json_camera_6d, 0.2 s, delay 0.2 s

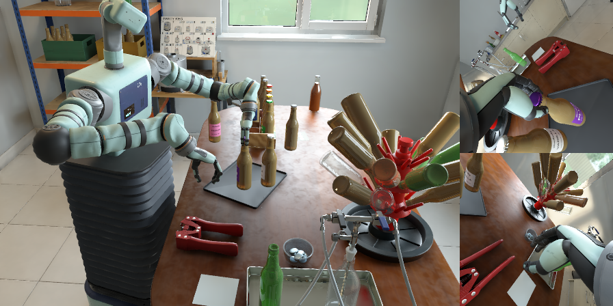R -69 77 1132, 0 87 49, 100 -1 1, 30, tips 12 18 104, 20 61 105, 5 61 106. L 58 -46 1475, 0 87 49, 3 -49 87, 21, tips 13 -23 104, 20 -56 105, 5 -57 105. Base. Camera 899, 0 -87 -49
{"right": {"position": [-0.069, 0.077, 1.132], "rotation": [-0.018, -0.486, 0.874, 1.000, -0.011, 0.015], "gripper": 0.030, "thumb": [0.012, 0.018, 0.104], "index": [0.020, 0.061, 0.105], "middle": [0.005, 0.061, 0.106]}, "left": {"position": [0.058, -0.046, 1.475], "rotation": [-0.999, -0.019, 0.028, 0.034, -0.492, 0.870], "gripper": 0.021, "thumb": [0.013, -0.023, 0.104], "index": [0.020, -0.056, 0.105], "middle": [0.005, -0.057, 0.105]}, "base": [0.000, 0.000, 0.000]}

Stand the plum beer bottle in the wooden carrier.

{"right": {"position": [-0.069, 0.077, 1.132], "rotation": [-0.018, -0.485, 0.874, 1.000, -0.011, 0.015], "gripper": 0.030, "thumb": [0.012, 0.018, 0.104], "index": [0.020, 0.060, 0.105], "middle": [0.005, 0.060, 0.105]}, "left": {"position": [0.057, -0.064, 1.468], "rotation": [-0.999, -0.019, 0.026, 0.032, -0.493, 0.869], "gripper": 0.006, "thumb": [0.015, -0.043, 0.097], "index": [0.018, -0.043, 0.101], "middle": [0.004, -0.046, 0.101]}, "base": [0.000, 0.000, 0.000]}
